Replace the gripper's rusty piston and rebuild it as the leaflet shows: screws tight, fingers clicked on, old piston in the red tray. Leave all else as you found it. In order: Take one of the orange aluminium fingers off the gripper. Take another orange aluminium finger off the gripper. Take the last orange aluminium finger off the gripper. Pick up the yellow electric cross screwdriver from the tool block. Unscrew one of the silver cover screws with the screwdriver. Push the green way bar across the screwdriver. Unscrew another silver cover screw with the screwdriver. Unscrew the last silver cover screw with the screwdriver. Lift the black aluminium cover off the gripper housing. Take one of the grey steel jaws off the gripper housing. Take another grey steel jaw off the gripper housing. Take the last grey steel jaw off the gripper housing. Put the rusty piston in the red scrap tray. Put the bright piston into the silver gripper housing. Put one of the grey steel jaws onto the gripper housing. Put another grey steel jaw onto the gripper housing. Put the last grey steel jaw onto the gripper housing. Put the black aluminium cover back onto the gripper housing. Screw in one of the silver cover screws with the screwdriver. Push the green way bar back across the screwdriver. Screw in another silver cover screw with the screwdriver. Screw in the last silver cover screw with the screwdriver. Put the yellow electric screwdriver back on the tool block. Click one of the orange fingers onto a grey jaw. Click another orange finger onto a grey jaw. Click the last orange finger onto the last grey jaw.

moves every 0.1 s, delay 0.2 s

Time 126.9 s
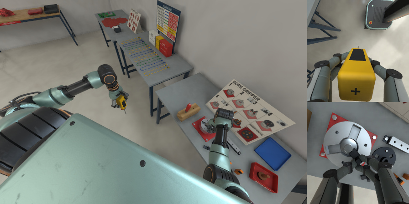C556 R606686312517599499581486443000t500490645i512511648m488500643e564625240 L448638340500600500456500410036t500526645i512473647m488473646e383585294

hold
hold
R501499499t500508497i500486494
Rt500503499i500495498m500499500
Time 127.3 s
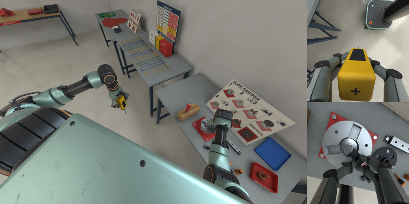C556 R606687312517599499581486443000t500491645i512511648m488500643e564625240 L448638340500600500457500410036t500526645i512473647m488473646e383585294

Rt500499500i500501500m500501500
R500497499t500498500i500502500m500502500
R500488499t500497500i500503500m500504500
R500481498t500496499i500503499m500505500
